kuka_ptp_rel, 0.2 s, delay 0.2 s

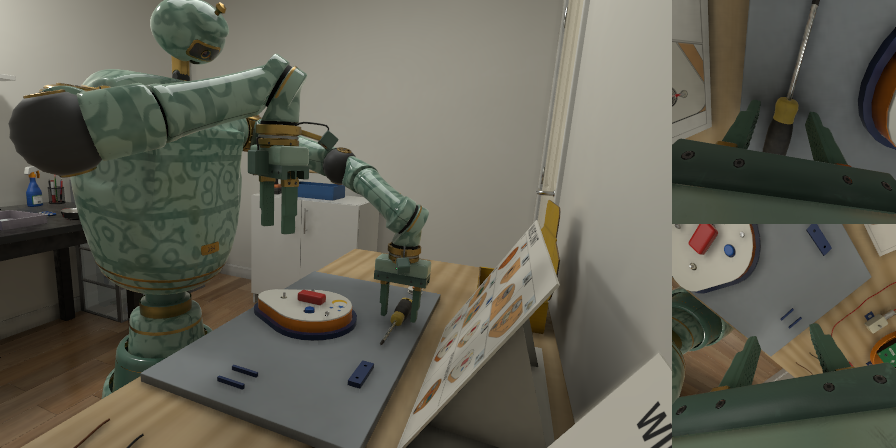R joints 89 40 -68 111 140 -137 -120, 455 -177 1027, 0 -1 -100, 87 -49 0, 60. L joints 84 6 -100 45 113 -86 -23, 599 87 802, -1 1 -100, -100 -1 1, 55. Torso joints 304. Base. Camera 795 -705 1150, -40 90 -19, 91 42 4

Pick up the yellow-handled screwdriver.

L: PTP_REL {A1 -0.19, A2 -0.21, A3 0.10, A4 -0.66, A5 -0.05, A6 0.09, A7 -0.46}
